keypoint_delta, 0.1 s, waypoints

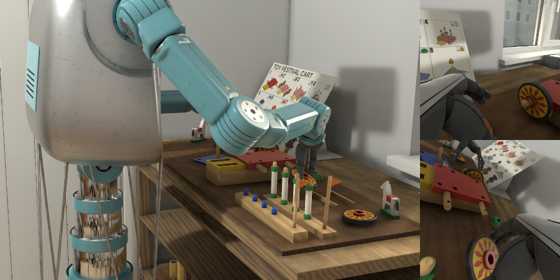R 246 480 1642, -8 99 8, 33 -5 94, 73, tips 15 4 124, 21 92 126, 4 92 126. L 129 481 2001, 24 71 -66, -97 16 -18, 95, tips 15 8 124, 21 -102 125, 4 -101 125. Base. Camera 1307, 0 23 97, 100 -2 0

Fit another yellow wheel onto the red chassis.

R520496501455487536468494499t501519500i500488501m500493500 L493482506494534550487531528t500500500i500500500m500500500 B500499500
